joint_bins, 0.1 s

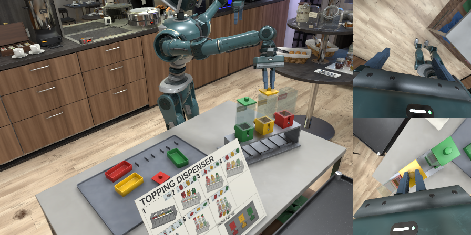R joints 102 36 -83 39 -115 96 62, 630 -473 335, 17 -33 -93, -89 -45 0, 16. L joints 157 64 -116 116 -50 110 -128, 300 291 430, 0 0 -100, 0 -100 0, 110. Torso joints 494. Base. Camera 763 -1593 831, -39 77 -50, 91 42 -6

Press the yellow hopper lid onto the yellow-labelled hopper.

128 128 128 128 128 128 128 0 128 128 128 128 128 128 128 255 128 128 128 128
